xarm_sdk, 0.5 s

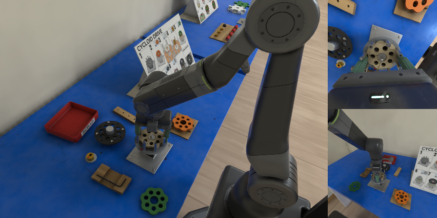R 440 -32 92, 0 0 -100, -93 -36 0, 87. Base. Camera 220 444 736, 27 -67 -69, -89 -45 9
arm.set_servo_cartesian([440.2, -32.1, 92.0, -179.9, -0.1, -68.9])
arm.set_gripper_position(676)
base.move(0.0, 0.0, 0.0)

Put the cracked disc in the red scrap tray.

arm.set_servo_cartesian([440.7, -32.3, 99.3, -180.0, -0.1, -68.9])
arm.set_gripper_position(600)
base.move(0.0, 0.2, 0.0)
